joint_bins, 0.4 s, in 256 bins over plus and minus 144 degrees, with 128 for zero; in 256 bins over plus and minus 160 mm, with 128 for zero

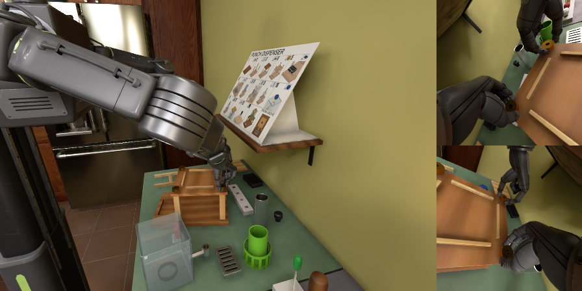R joints 69 32 -109 96 42 -39 47, 483 -50 155, -7 -6 -100, 75 66 -10, 19, tips 12 24 104, 20 55 105, 5 56 105, -8 34 49, -18 33 44. L joints 80 32 -123 89 48 -26 51, 525 101 155, -7 5 -100, -79 60 9, 18, tips 14 -24 104, 20 -54 105, 5 -56 105, -8 -33 49, -18 -33 45. Torso joints 926. Base. Camera 297 -662 549, 26 90 -36, 96 -29 -2

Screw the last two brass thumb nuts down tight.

122 124 134 129 119 107 157 14 128 128 128 128 128 128 128 128 128 128 129 127 128 129 127 129 127 125 124 158 134 90 12 127 128 128 128 128 128 128 128 128 128 128 127 128 127 128 128 128 128 128
